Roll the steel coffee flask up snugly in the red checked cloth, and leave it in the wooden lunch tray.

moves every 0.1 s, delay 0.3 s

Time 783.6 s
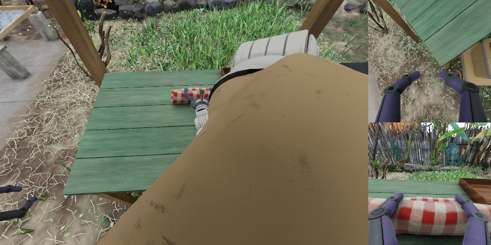C557 R518638392496517598600500504109t500436646i500563646e560602295 L379625268503586552585525454040t500529646i500472647e394549182 E438556

R500506541
R499506544
R499505544t500501500
R500504544500500500500
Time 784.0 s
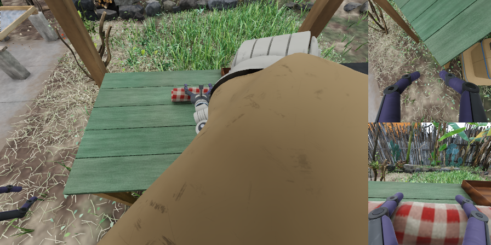C557 R518639403496517599600500504111t500436646i500563646e558603301 L379625268503585552585525454040t500529646i500472647e394549183 E438556

R500503542
R500502543e478493536
R500502543e476491536
R500502544e470489536
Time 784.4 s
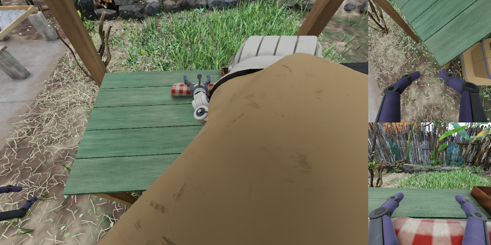C557 R517640420496517598600500504110t500437646i500563647e551603313 L379625268503586552585525454040t500529646i500472647e394549182 E438556

R500503542
R501503535
R501503524
R502497511
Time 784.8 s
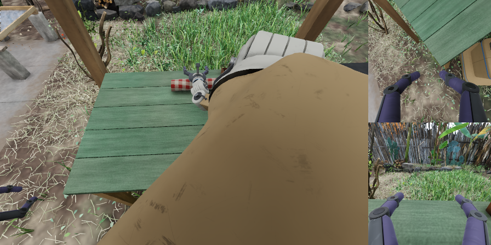C557 R516640442496520598600500504109t500437646i500563647e542599329 L379625268503585552585525454040t500529646i500472647e394549183 E438556

R502491501
R502483497
R502479497
R501485498
